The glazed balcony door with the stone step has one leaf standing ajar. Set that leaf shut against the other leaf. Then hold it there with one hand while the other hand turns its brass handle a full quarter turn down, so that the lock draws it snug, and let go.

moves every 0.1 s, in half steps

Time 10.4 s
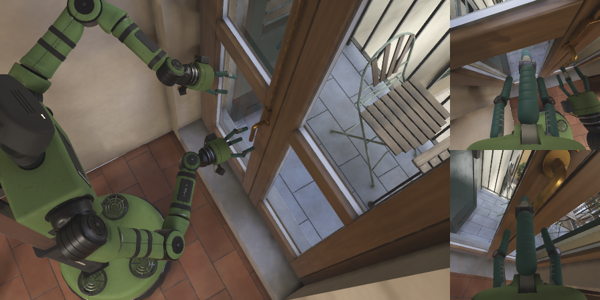C569 R529847391584524549543415469071e468824294 L510803423572564526553473420056e413740442

R424500443 L448492483
R438500453 L458492487
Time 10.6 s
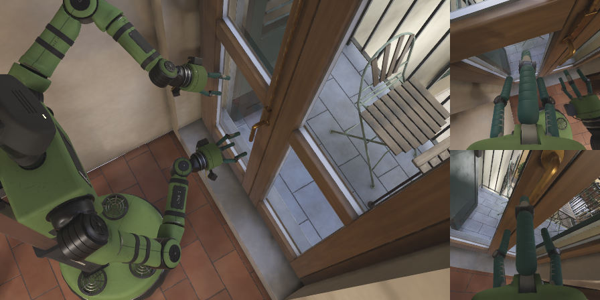C569 R522847385584524549543415469071e465826288 L505802422572564527553473420056e410739443

R456498466e487506464 L471494490
R479500481 L486496495
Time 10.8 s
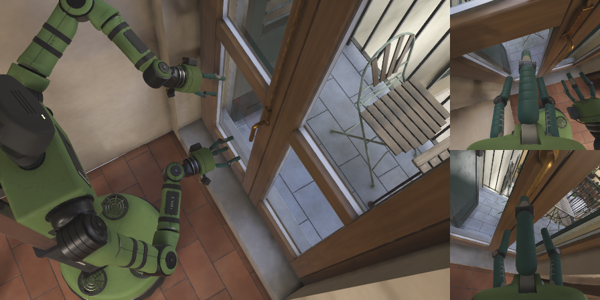C569 R517847382584524549543415469071e463827284 L502801421572564527553473420056e409738444

hold
hold
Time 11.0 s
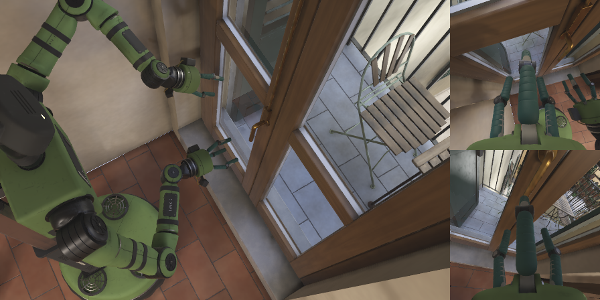C569 R516847381584524549542415469071e463826283 L501801420572564526553473420056e408738444

hold
hold
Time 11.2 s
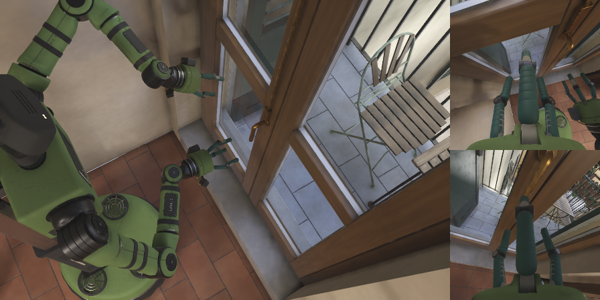C569 R517847381584524549542415469071e463826283 L501801421572564526553474420056e408738444

hold
hold
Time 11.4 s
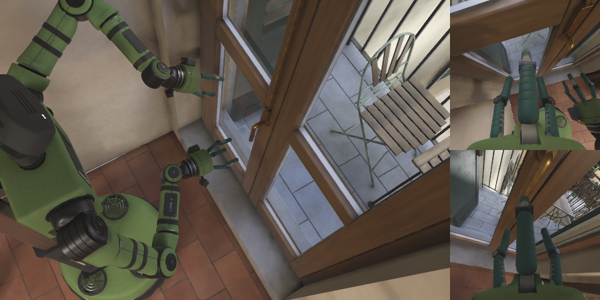C569 R517847381584524549542415469071e463826283 L501801420572564526553474420056e408738444

hold
hold
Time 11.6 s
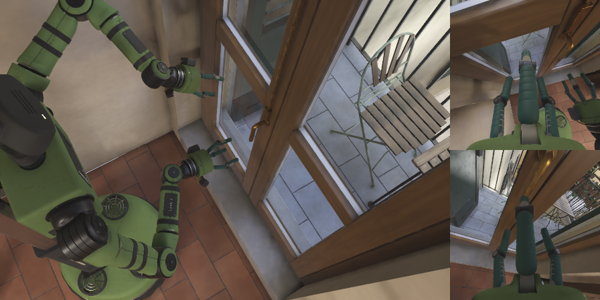C569 R517847381584524549542415469071e463826283 L501801420572564526553474420056e408738444

hold
hold
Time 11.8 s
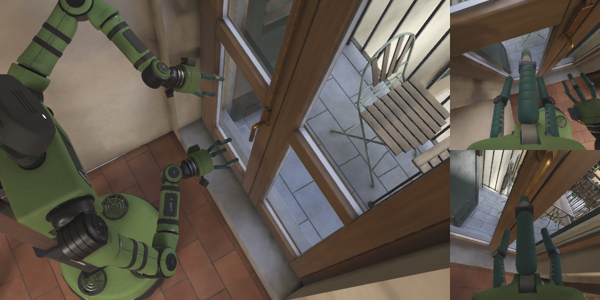C569 R517847381584524549542415469071e463826283 L501801420572564526553474420056e408738444

hold
hold
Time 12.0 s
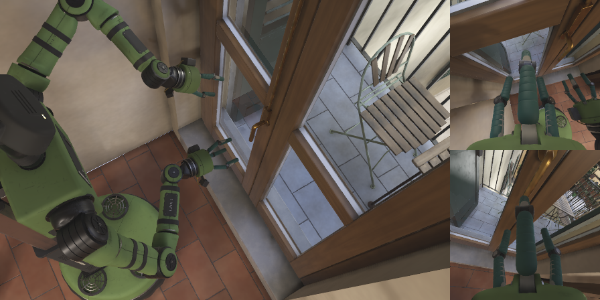C569 R517847381584524549542415469071e463826283 L501801420572564526553474420056e408738444

hold
hold
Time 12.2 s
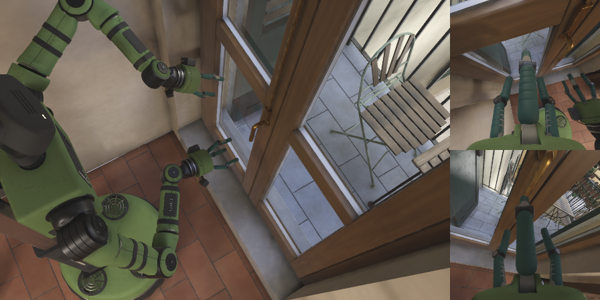C569 R517847381584524549542415469071e463826283 L501801420572564526553474420056e408738444

hold
hold
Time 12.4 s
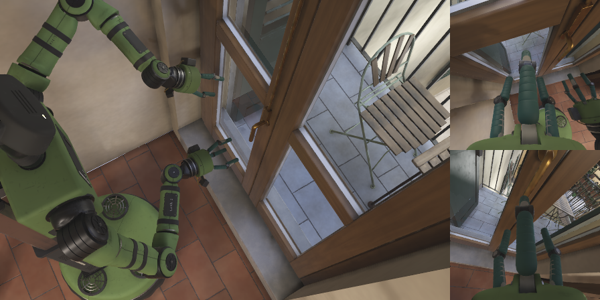C569 R517847381584524549542415469071e463826283 L501801420572564526553474420056e408738444

done
